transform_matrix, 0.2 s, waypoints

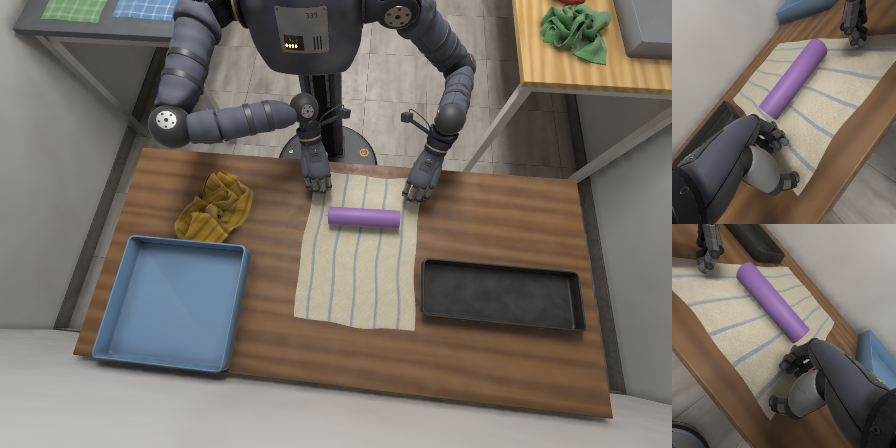R 386 46 25, 0 0 -100, 97 26 0, 42, tips 15 18 125, 21 75 125, 4 75 125, -12 76 122, -27 78 109. L 405 306 25, 0 0 -100, -91 42 0, 42, tips 15 -18 125, 21 -75 125, 4 -75 125, -12 -76 121, -27 -78 109. Base. Camera 815 125 877, -32 -4 -95, -4 100 -3
right matrix: -0.258 0.966 -0.001 0.386 0.966 0.258 0.001 0.046 0.001 0.000 -1.000 0.025; gripper: 0.042; thumb: 0.015 0.018 0.125; index: 0.021 0.075 0.125; middle: 0.004 0.075 0.125; ring: -0.012 0.076 0.122; little: -0.027 0.078 0.109
left matrix: -0.423 -0.906 0.000 0.405 -0.906 0.423 -0.002 0.306 0.002 -0.001 -1.000 0.025; gripper: 0.042; thumb: 0.015 -0.018 0.125; index: 0.021 -0.075 0.125; middle: 0.004 -0.075 0.125; ring: -0.012 -0.076 0.121; little: -0.027 -0.078 0.109
base: 0.000 0.000 0.000

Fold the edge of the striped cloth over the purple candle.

right matrix: -0.258 0.966 -0.001 0.386 0.966 0.258 0.001 0.046 0.002 0.000 -1.000 0.012; gripper: 0.041
left matrix: -0.422 -0.907 0.001 0.406 -0.907 0.422 -0.002 0.305 0.001 -0.001 -1.000 0.013; ring: -0.012 -0.077 0.121; little: -0.028 -0.079 0.110
